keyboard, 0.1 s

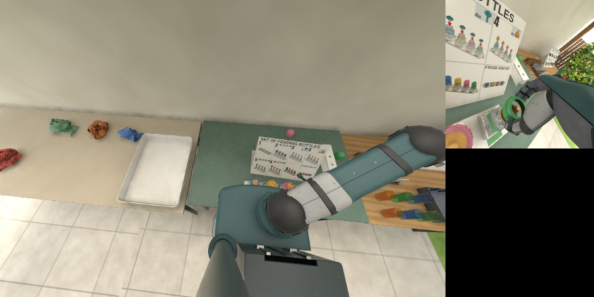R 513 874 211, 0 100 0, 91 0 42, 51, tips 15 14 124, 24 80 125, 7 80 125. Base. Camera 1037, 0 88 47, 100 0 0

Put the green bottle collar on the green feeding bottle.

> x15
